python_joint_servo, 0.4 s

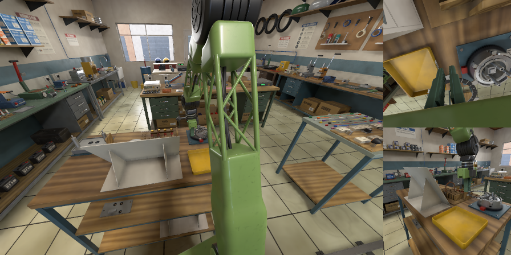R joints 8 21 120 -5 39 -82, 670 -102 118, 0 -5 -100, 98 -22 1, 12. Torso joints 540. Base. Head -22 32. Camera 23 161 623, 78 -31 -54, -37 -93 0
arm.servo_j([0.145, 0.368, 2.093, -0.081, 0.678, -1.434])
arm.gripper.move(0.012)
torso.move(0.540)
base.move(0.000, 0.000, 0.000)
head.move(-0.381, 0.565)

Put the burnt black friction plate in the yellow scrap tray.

arm.servo_j([0.129, 0.291, 2.277, -0.093, 0.580, -1.403])
arm.gripper.move(0.000)
